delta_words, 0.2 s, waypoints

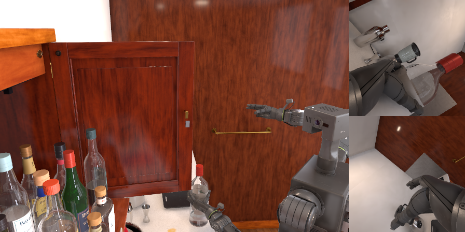R 386 375 1276, -98 -6 -17, -17 3 99, 81, tips 13 -11 103, 20 89 104, 5 90 105, -9 34 56, -18 32 51. L 124 783 1186, 2 -31 95, 100 0 -2, 81, tips 12 13 102, 17 -89 104, 3 -88 106, -11 -88 103, -24 -95 81. Camera 1888, 0 31 95, 100 0 0

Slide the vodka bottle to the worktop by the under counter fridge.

R right 1 near 1 tipaway 0t500500500i500500500m500500500r500500500l501501501 L right 1 down 1 tipaway 0 close 7t505464503i501522503m501510500r501508502l499499500
